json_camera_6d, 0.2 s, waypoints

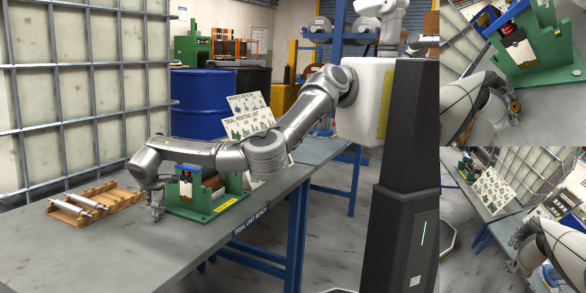R 803 -262 1760, -2 96 26, -99 -6 16, 34, tips 14 26 134, 25 76 136, 7 76 136, -11 76 131. L -198 218 1182, -2 96 26, 0 26 -97, 32, tips 15 -28 134, 25 -76 135, 7 -76 135, -11 -43 71. Base. Camera 539, 2 -97 -26
{"right": {"position": [0.803, -0.262, 1.760], "rotation": [-0.169, 0.256, -0.952, -0.985, -0.064, 0.158], "gripper": 0.034, "thumb": [0.014, 0.026, 0.134], "index": [0.025, 0.076, 0.136], "middle": [0.007, 0.076, 0.136], "ring": [-0.011, 0.076, 0.131]}, "left": {"position": [-0.198, 0.218, 1.182], "rotation": [1.000, 0.022, 0.006, 0.000, 0.262, -0.965], "gripper": 0.032, "thumb": [0.015, -0.028, 0.134], "index": [0.025, -0.076, 0.135], "middle": [0.007, -0.076, 0.135], "ring": [-0.011, -0.043, 0.071]}, "base": [0.000, 0.000, 0.000]}

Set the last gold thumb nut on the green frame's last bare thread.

{"right": {"position": [0.803, -0.262, 1.760], "rotation": [-0.169, 0.256, -0.952, -0.985, -0.064, 0.158], "gripper": 0.034, "thumb": [0.015, 0.026, 0.134], "index": [0.025, 0.076, 0.136], "middle": [0.007, 0.076, 0.136], "ring": [-0.011, 0.076, 0.131]}, "left": {"position": [-0.198, 0.219, 1.183], "rotation": [1.000, 0.022, 0.006, 0.000, 0.262, -0.965], "gripper": 0.032, "thumb": [0.015, -0.029, 0.134], "index": [0.025, -0.074, 0.136], "middle": [0.007, -0.073, 0.135], "ring": [-0.011, -0.043, 0.071]}, "base": [0.000, 0.000, 0.000]}
